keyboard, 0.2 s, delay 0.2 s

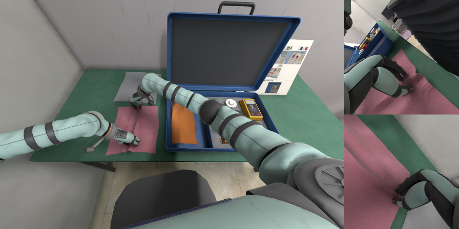R -177 532 380, 0 100 0, -100 0 1, 10, tips 13 28 104, 18 48 105, 3 54 105. L -172 531 169, 0 100 0, -100 0 1, 23, tips 13 -22 105, 18 -60 106, 3 -55 105. Base. Head -12 49. Camera 1325, 3 85 53, 100 -3 0

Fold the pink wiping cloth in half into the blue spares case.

R> z2 L> x23 thumb 1 -9 -2 index 0 6 -2 middle 0 2 -1
